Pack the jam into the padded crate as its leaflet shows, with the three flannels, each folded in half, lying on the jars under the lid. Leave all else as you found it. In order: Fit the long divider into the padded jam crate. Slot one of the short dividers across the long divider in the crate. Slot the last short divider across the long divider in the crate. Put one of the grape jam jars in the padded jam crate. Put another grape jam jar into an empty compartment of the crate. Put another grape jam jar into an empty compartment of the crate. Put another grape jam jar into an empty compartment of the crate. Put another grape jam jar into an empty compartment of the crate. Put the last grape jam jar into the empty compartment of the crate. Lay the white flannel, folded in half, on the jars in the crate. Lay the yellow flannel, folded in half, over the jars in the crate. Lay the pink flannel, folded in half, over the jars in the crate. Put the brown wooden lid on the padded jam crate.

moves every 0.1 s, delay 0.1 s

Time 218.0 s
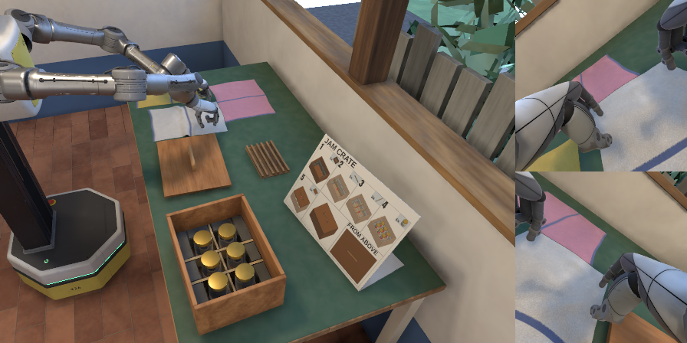C544 R455753593500600503596500527023t514523634i517578635m507547580r489543571e406658513 L443753637501600497404500472024t514478634i517422635m507453580r489456572e339694675

R471498492 L471497494e487500513
R472498493 L472498495500501501500
R474499493 L474500495
R477502493499501500500 L478503495
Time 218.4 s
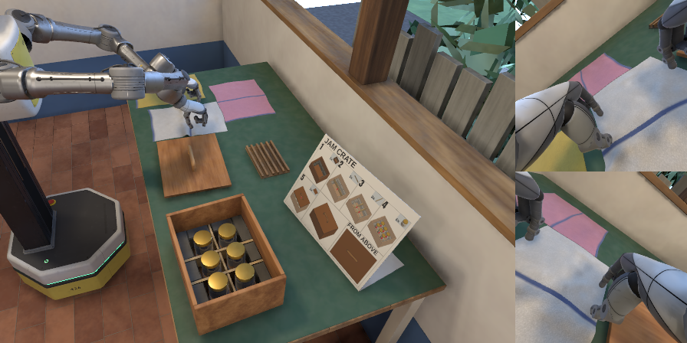C544 R443752590500600503596499527023t514523634i517578635m507547580r489543571e406654509 L431752635502600497404501473024t514478634i517422635m507453580r489456572e332694681

R483508495 L485507496
R490511497 L491511498
R495511499500500501500 L495511499
R498508499 L498508499
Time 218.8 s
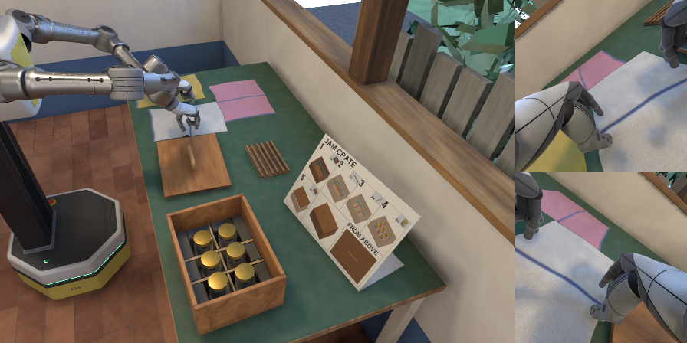C544 R436755588500600503597499526023t514523634i517578635m507547580r489543571e406655508 L424755634501600497404500474024t514478634i517422635m507453580r489456572e328697683

R499504499
hold
L499499500
hold
hold
